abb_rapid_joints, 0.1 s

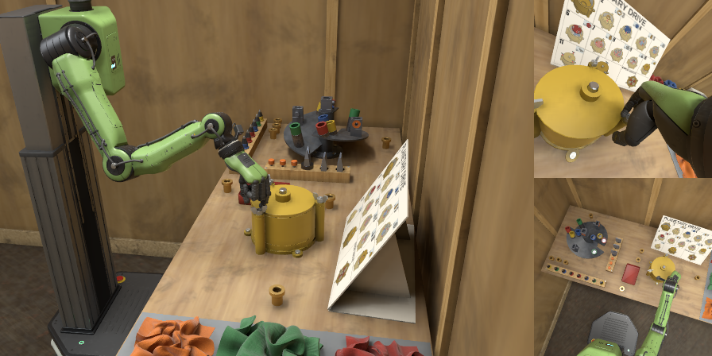R joints 24 18 95 -87 28, 587 -316 139, 0 0 -100, 86 -51 0, 20, tips 15 20 124, 16 67 124, 7 43 74, -10 40 66. Torso joints 740. Base. Camera 767 -1490 782, -11 89 -44, 99 11 -2
MoveAbsJ [24.1,18.1,95.2,-86.9,28.4], vmax, fine, tool0;
g_MoveTo 19.8;
Set_thumb [14.8,20.4,124.3];
Set_index [15.7,67.4,123.8];
Set_middle [6.7,43.0,73.9];
Set_ring [-10.3,40.0,65.9];
Set_torso [739.5];
Set_base [0.0,0.0,0.0];

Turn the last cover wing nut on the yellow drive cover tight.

MoveAbsJ [24.9,18.3,93.9,-86.3,28.5], vmax, fine, tool0;
g_MoveTo 21.9;
Set_thumb [15.0,20.7,124.3];
Set_index [15.2,71.3,124.5];
Set_middle [6.7,43.1,74.0];
Set_ring [-10.3,40.0,65.7];
